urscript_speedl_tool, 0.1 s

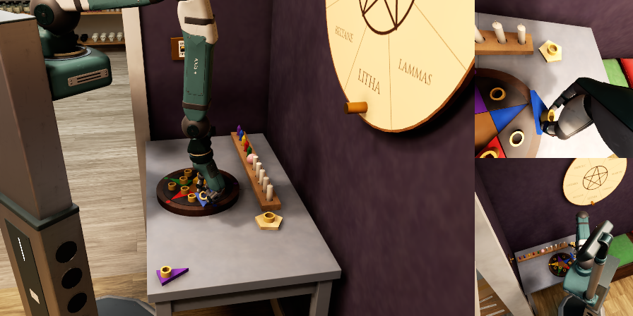R -89 698 1103, -35 86 37, 69 50 -52, 12, tips 15 28 124, 15 65 126, 6 44 63. Base. Camera 782, 0 46 89, 100 -1 0

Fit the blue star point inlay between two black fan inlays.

speedl(in_tool([0.053, -0.025, 0.022, 0.42, 0.36, 1.10]), a=5)
rq_move(255)
set_thumb([0.000, 0.000, 0.000])
set_index([0.000, 0.000, 0.000])
set_middle([0.000, 0.000, 0.000])
set_base([0.000, 0.000, 0.00])
